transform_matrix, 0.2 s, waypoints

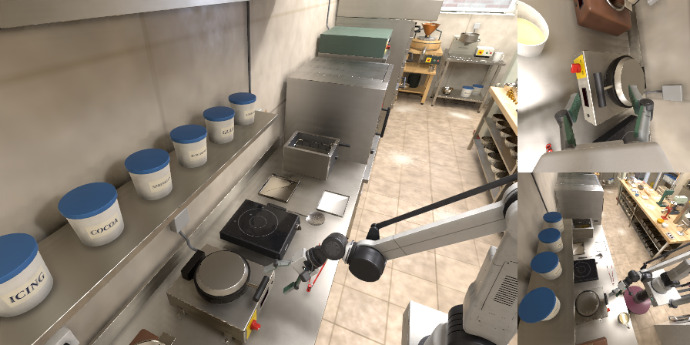R 609 40 1116, 65 33 -69, 73 0 69, 90. Camera 407 601 1976, 36 -75 -56, -90 -43 0
matrix: -0.226 0.726 0.649 0.609 0.944 0.000 0.330 0.040 0.240 0.687 -0.686 1.116; gripper: 0.090

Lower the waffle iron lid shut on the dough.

done
